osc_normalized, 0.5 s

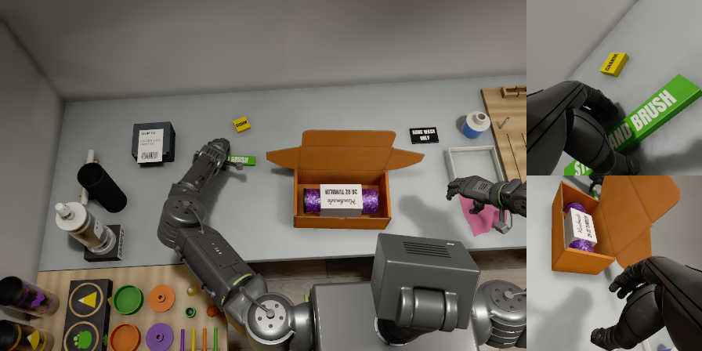R 372 -280 992, 0 0 -100, 70 71 0, 48, tips 12 9 105, 18 70 106, 3 70 105, -11 71 102, -23 72 92. L 637 343 801, 0 0 -100, -100 10 0, 57, tips 13 -5 105, 17 -74 106, 3 -74 105, -11 -75 102, -23 -77 91. Base. Camera -39 188 2113, 42 3 -91, -4 -100 -5

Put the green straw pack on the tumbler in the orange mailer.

[0.000, 0.000, 0.000, 0.000, 0.000, 0.000, -0.19, 0.000, 0.000, 0.000, 0.000, 0.000, 0.000, 0.000, 0.000, 0.000, 0.000, 0.000, 0.000, 0.000, 0.000, 0.000, -0.001, -0.001, -0.009, 0.000, 0.000, 0.000, -0.42, 0.000, 0.000, 0.000, 0.000, 0.000, 0.000, 0.000, 0.000, 0.000, 0.000, 0.000, 0.000, 0.000, 0.000, 0.000, 0.000, 0.000, 0.000]
